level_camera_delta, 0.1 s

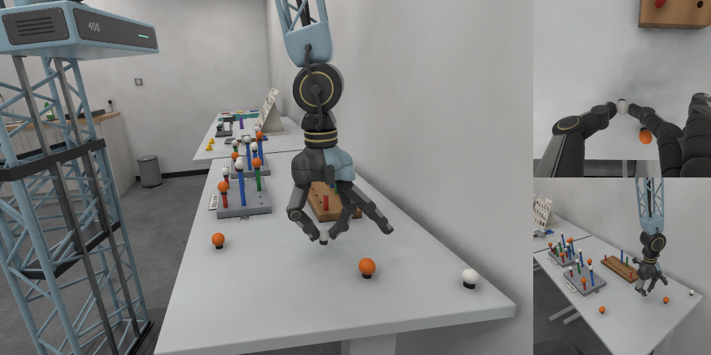R 91 307 551, 1 100 1, 100 -1 7, 15, tips 0 -20 175, 30 116 165, 0 19 178, -30 117 164. Camera 364, -3 32 95, 100 8 0

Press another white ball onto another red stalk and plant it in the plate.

R510478545500500500485t500536479i500494503m500445461r500492505
